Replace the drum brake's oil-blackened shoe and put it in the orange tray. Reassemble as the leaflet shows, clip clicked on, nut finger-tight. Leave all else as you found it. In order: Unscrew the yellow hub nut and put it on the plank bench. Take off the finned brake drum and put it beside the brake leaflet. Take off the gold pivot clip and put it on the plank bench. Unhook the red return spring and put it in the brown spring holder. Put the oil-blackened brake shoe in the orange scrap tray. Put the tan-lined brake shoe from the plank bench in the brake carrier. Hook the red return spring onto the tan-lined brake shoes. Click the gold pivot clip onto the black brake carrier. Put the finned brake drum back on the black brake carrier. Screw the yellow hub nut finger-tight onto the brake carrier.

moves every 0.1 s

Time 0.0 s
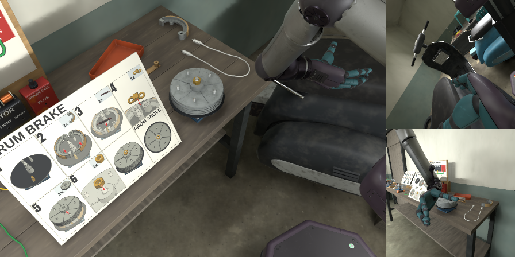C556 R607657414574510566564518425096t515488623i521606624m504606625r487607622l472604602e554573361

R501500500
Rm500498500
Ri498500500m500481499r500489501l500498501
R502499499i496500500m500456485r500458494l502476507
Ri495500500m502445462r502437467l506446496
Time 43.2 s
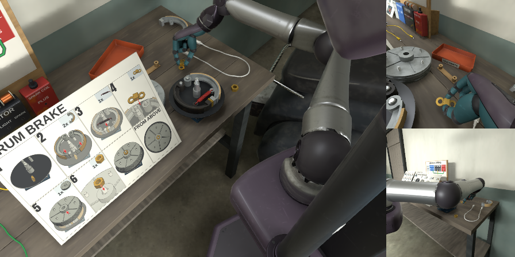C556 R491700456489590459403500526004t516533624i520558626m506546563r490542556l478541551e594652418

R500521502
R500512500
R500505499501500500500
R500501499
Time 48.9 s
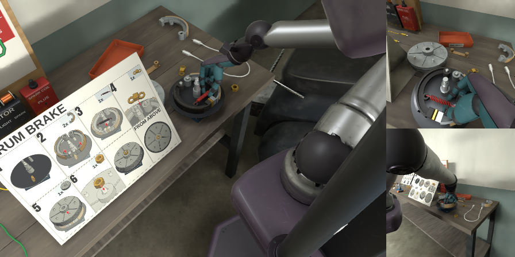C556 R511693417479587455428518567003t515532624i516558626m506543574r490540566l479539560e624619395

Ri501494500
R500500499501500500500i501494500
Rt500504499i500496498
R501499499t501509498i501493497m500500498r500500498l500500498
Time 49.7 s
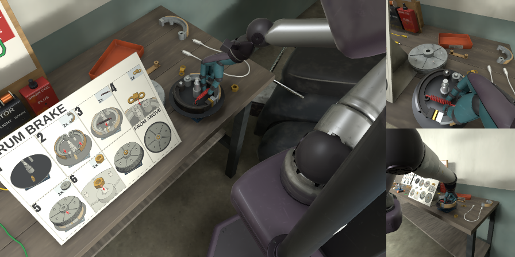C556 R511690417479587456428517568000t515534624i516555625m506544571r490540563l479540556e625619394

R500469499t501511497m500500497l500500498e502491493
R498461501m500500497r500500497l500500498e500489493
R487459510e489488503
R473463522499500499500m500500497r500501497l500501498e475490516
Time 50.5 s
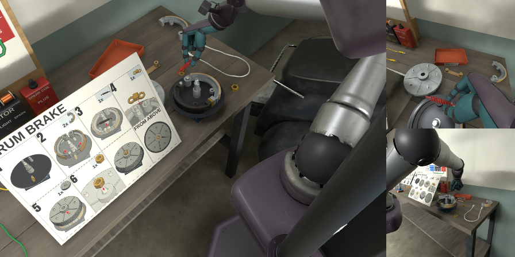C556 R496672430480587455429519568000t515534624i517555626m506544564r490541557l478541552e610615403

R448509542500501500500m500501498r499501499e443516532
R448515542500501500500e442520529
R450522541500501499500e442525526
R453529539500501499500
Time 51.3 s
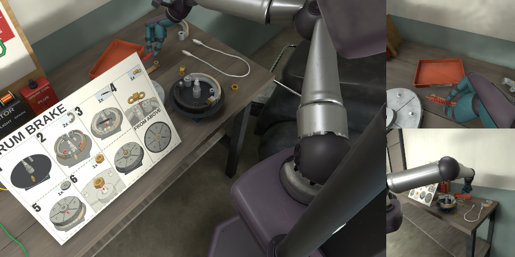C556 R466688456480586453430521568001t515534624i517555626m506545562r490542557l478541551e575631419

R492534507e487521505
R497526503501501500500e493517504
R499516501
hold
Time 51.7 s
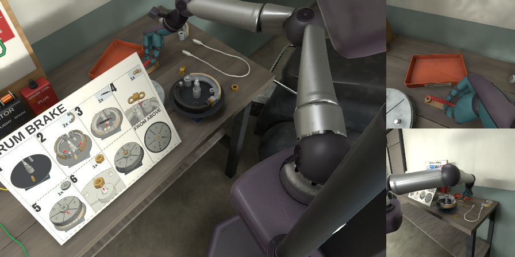C556 R464698458480586453430521569000t516534624i517555626m506545562r490543556l478541551e572637420

hold
Rt501509498i501489496
Rt500505499i500493497m500500501
Rt500504499i500494498m500500502r500500501l501500501
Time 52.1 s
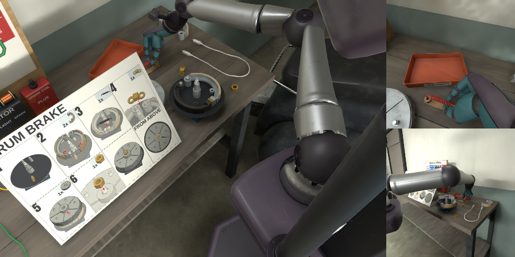C556 R464699458480586454431521569001t516534624i516555626m506545563r490543556l478541551e572637421

Rt501505499i501494498m500500503r500499502l501499502
Rr500499503
Rm500499502
R501498500
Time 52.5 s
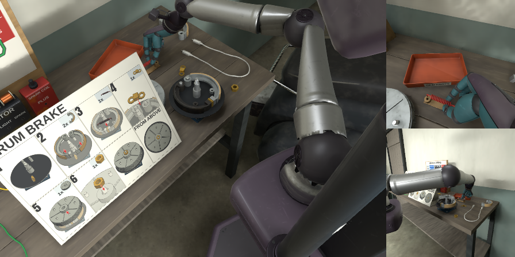C556 R464699458480586454431521569001t516533624i516555626m507544566r490542559l479541553e572637421

hold
hold
R502501499501497502500
R503503499502495503500
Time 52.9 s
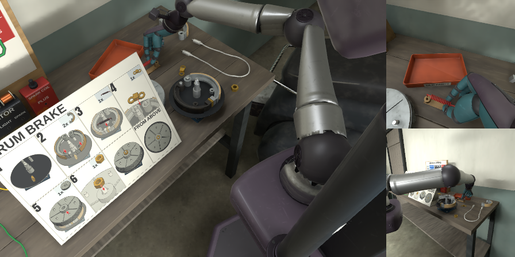C556 R464699458480586454430521569001t516533624i516555626m507544566r490542559l479540553e572637421

R504506499502494504500
R503508499
R502510499
R501509499t500506499m500500501l500500501
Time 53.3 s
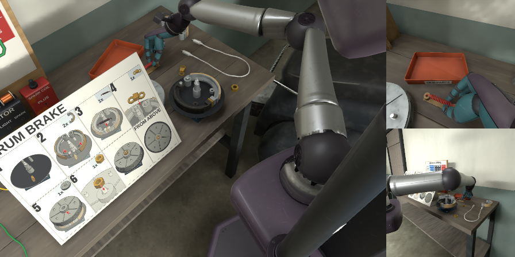C556 R465702458480587454426517565001t516533624i516555626m507544566r490542559l479540553e574641421

R501506499
hold
hold
hold
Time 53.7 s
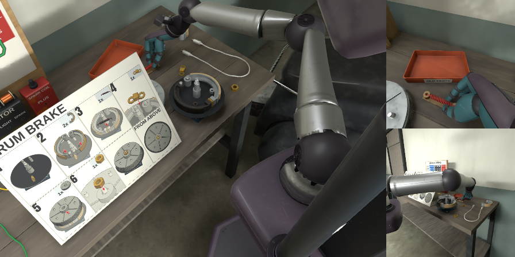C556 R465703458480587454426517565001t516533625i516555626m507544567r490542559l478540554e574642421

Rt500504499i501495499
R500500500499500501500t500501500i500498500
R500499500500500501500t500499500i500501500
R500499500500500500500t500497500i499503499
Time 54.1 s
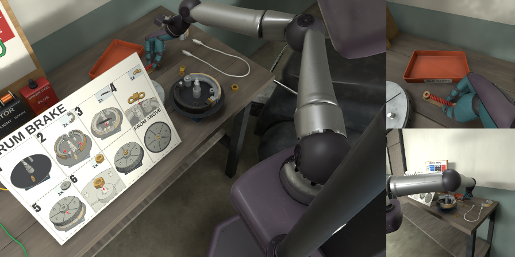C556 R465703458479586454426517565002t516532625i516556626m507544567r490542559l478540554e574642421

R501493499t500495499i499505499
R501487498501500499500t500487499i499516499m500500502r500500502l500500502
R503476496506502496500t500492500i499513500m500500505r500500503
R505467492512505493500m500500505r500501503e503454491
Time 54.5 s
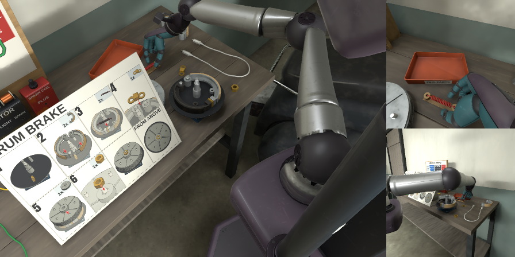C556 R465700458480587455426517566018t516522624i515568625m507544569r490542561l478540556e574639421

R509462485516508490500t500501500m500499503r500500502l500500502e504438485
R514463477517509489500m500500502r500500502
R522467469517511489500m500500502
R529471462515513490500r500500502l501500501
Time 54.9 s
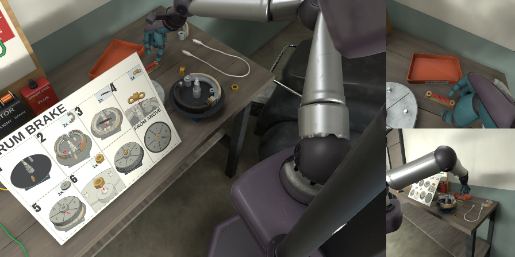C556 R469689452488596474435512575019t516523624i515571625m507543573r490542564l478540557e576616414

R536477455512516494500e510422452
R540483451508518499500r500499501e513430448
R542491452504518505500r500499501l500499501e517442448
R540496455500517509500
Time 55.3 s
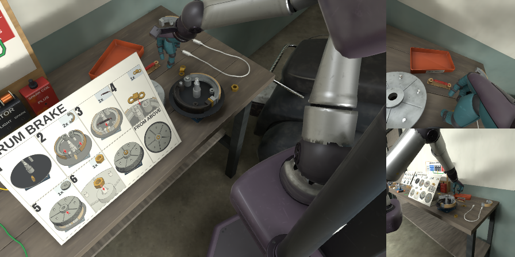C556 R481682438488598488451505587019t516523624i515571625m507543574r490541565l478540558e580591397

R535502462498515512500r500499501
R529505468497512512500l501500501
R521508477498509510500l501500501
R513509484498506507500
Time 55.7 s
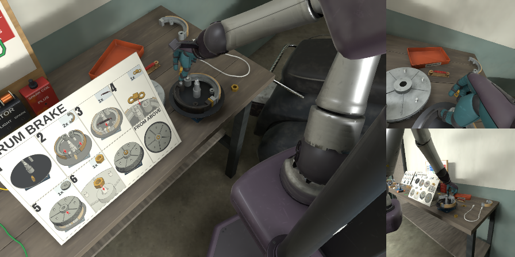C556 R490683426473596489464500593019t516523624i515571625m507543574r490540566l479539560e582580383

R507507491
R503504496499502502500
hold
R501500499
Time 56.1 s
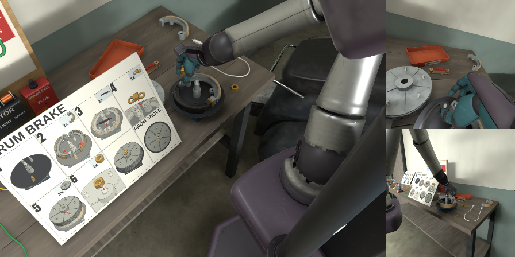C556 R492685424469595489468500595019t516523624i515571625m507543574r490540566l479539560e583580382

hold
hold
R501504499
R500509499500499501500
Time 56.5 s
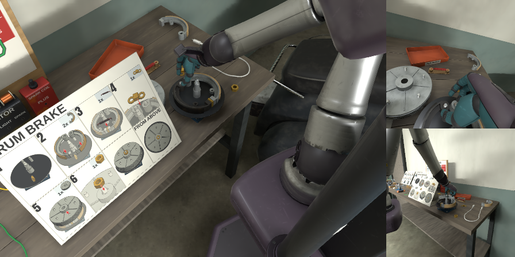C556 R492686424469595489468500595019t516523624i515571625m507543574r490540566l479539560e583580382

R500515499
R500517499
R501516499
R501512499
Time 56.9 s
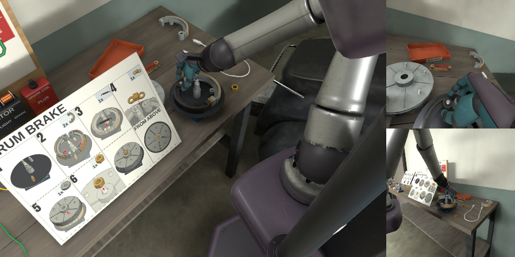C556 R492691424469594489467500594019t516523624i515571625m507543574r490540566l479539560e584584388

R501507500
hold
hold
hold
Rt499505500i500495500
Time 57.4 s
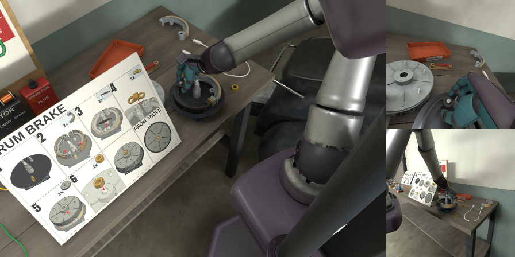C556 R492693424469594489467500594018t516523624i515571625m507543574r490540566l479539560e584586390

R501500499500500501500
Ri500495500
R501500499500500500500t500504500i500495500
Rt500504500i500495500
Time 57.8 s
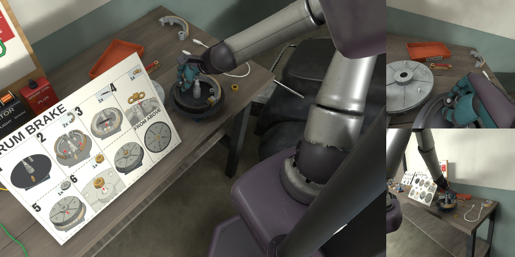C556 R492693424468594489467500594011t515528624i515565626m507543574r490540566l479539560e585586391

Rt500499500i500497500
Rt501510497i502489497m500500499r500500499l500500499
Rt502522492i504478491m500500497r500500497l500500497
Rt503531488i505471487
Ri505472487m500500497r500500497l501500497
Rt503530488i505472487m500500497r500500497l501501498
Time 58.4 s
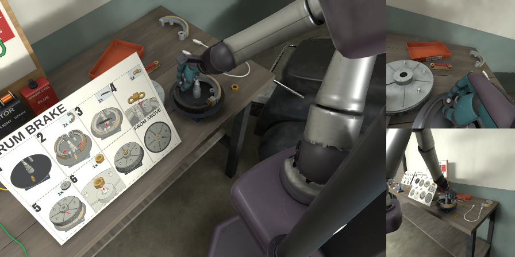C556 R492693424469594489467500594008t515530624i517562625m507543571r490540563l479539557e584586391

R500497499m500500497l501501498
R500490499m500500497r500500497l500500498
R500482499
R501474499m500500497r500501497l500500498
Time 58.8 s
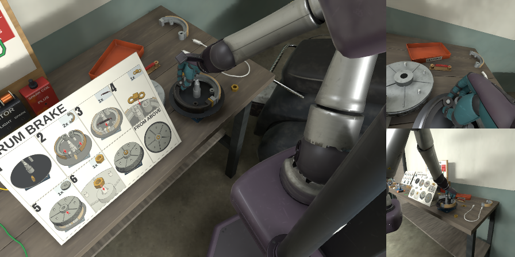C556 R492691424469594489467500594008t515530624i515562625m507544567r490540560l479540554e584584388

R499471500500501500500
R493471506500504500500t504531487m500500497r500501498l500501498
R484473513499508500500
R472479523499513499500t505531487m500501498r500501498
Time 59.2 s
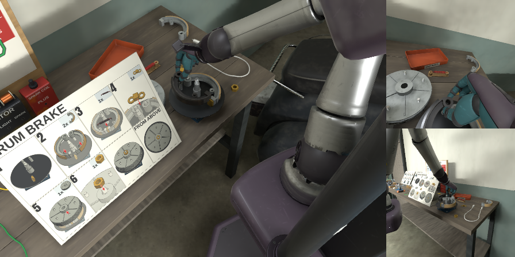C556 R490681426468594491471500596008t513530624i515562625m507544564r490541558l478541552e581578380

R462483531498516499500
R455489537498518499500t506531487i505473488l500501499e465521532
R452493540498519500500r499502499e460526535
R451497540499520500500e454530533
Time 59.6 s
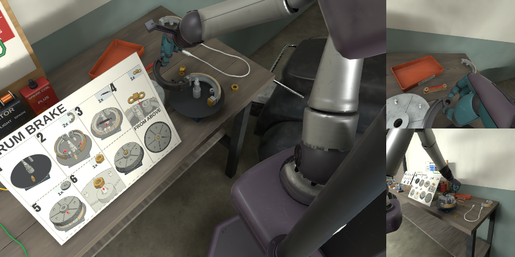C556 R476677438468595494489502599008t514530624i516562625m507545563r490542556l478542551e571583389

R451499540499520500500e450532529
R450502540499520500500e446535526
R451504541499520500500e443539523
R450508541499520501500e440543519
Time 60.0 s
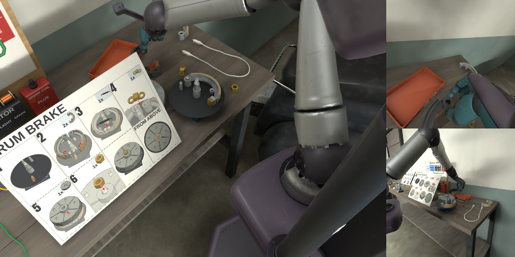C556 R460678452467595500512504599008t514530624i517562625m507545563r490543556l478542551e554594399

R452511540500519501500e438548514
R455515538500519501500t507531487
R460518534500517501500
R468521527500515501500
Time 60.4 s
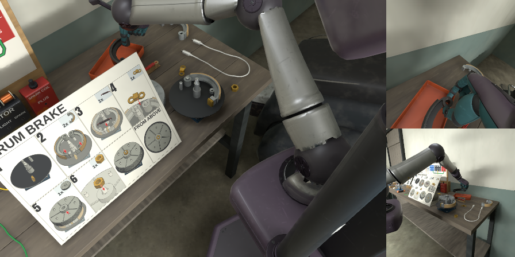C556 R444683466468594506533505594008t514530624i517562625m507545563r490543556l478542551e534610403

R477522520500513501500
R486521513500510500500
R493517507500507500500
R498511503
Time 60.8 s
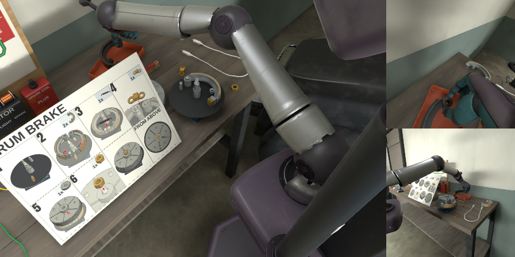C556 R438690471469595509544506589008t515530624i517562625m507545563r490543556l478542551e522622402

R501504501500502501500
R502500500
hold
hold
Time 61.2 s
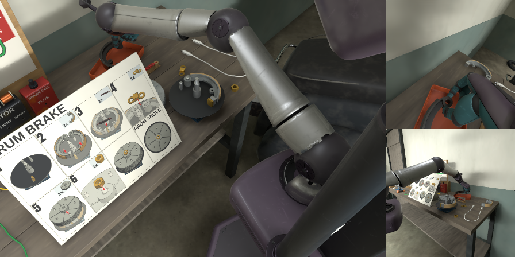C556 R437692472469594510546506589008t515530624i517562625m507545563r490543556l478542551e521623402

R503504499500502503500t507531487
R504510498499504505500
R504519498499504505500
R503525499
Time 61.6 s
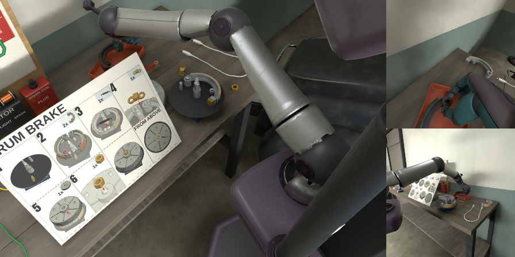C556 R438696471465593511549508587008t517530624i517562625m507545563r490543556l478542551e522623402

R501525499e498515505
R501520499
R501511499
hold
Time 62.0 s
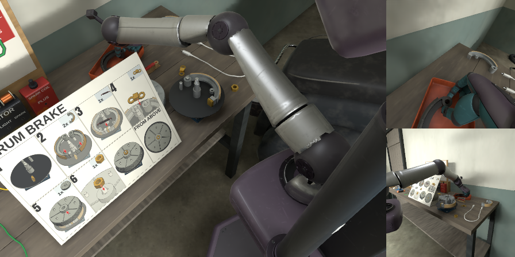C556 R438703471465593511549509587009t517530624i517562625m507545563r490543556l478542551e522627404

hold
hold
hold
R502499500500500501500t502517495i501486495
Rt500501500i500499500
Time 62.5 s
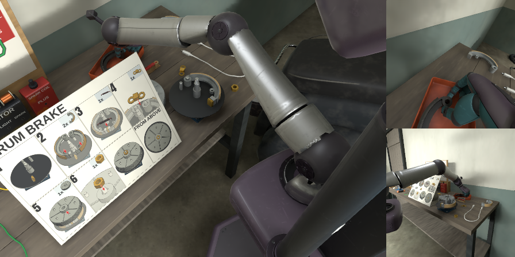C556 R438703471465593511549509587009t517529624i516562625m507545563r490543556l478542551e522627404

Rt500498500i500502500
R501496500t500496499i501504500
R501488499t500490499i500511500m500499503r500499502l500499501
R503479501500501500500t499486499i499516500m500500506r501496503l500500503
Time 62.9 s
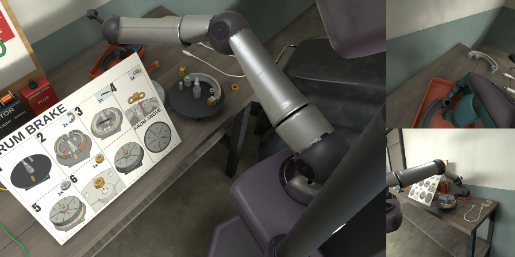C556 R438702471464593511549509587016t517524624i517567625m507544564r490543556l478542551e522627404

R512473509501502500500t499490500i499511500m499499507r500499505l500499504
R523472519501503500500t499496500m499500506r500499503l501497504
R536476531502504500500m499500505r500501505l501498505
R544481538502505500500r500499505e526491512
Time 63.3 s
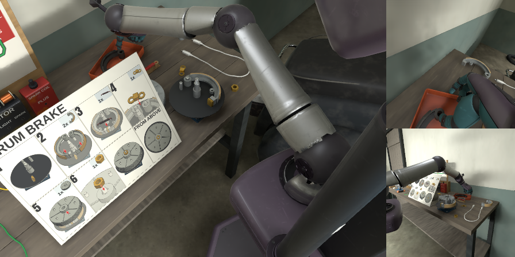C556 R443693476464593513551508586031t516515624i516578625m506544572r490541561l478539556e526622404

R548488542503506500500m500500502e527496514
R550492544503506500500r500500502l500500502
R550496545503506500500r500500501
R550498545503505501500r500500501
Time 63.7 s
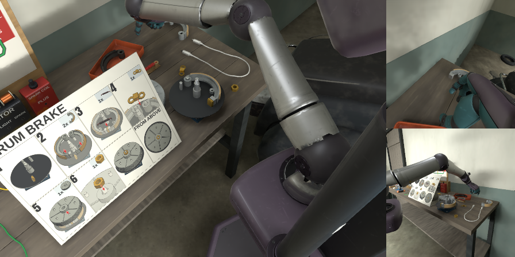C556 R460690491466592518557505582031t515515624i516578625m506544574r490540565l478539559e535620408

R550500545503505501500
R550502544503506500500e521511512
R548504542503506500500
R544506539503505500500
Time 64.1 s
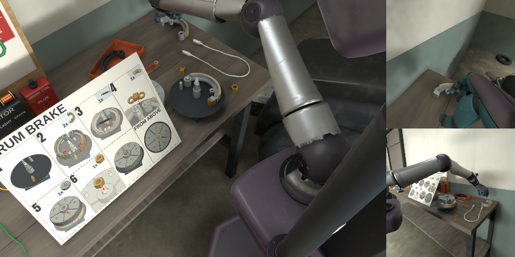C556 R476691505467591523562503578031t515515624i516578625m506544574r490540566l478539560e542623412

R537508533503504500500
R531511526502503500500
R521511517502503500500
R514511511
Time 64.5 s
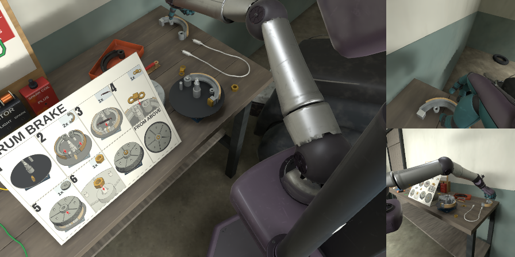C556 R487694515468591527565501576031t515515624i516578625m506544574r490540566l478539560e546626415

R507508505
hold
hold
hold
hold
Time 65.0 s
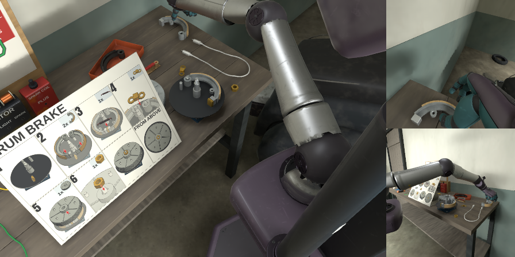C556 R489697517468591528566500575031t515515624i516578625m506544574r490540566l478539560e546628415

R502504499500501500500t499505500i499495500
R503509499
R503516499
R502520499t500504500i500495500
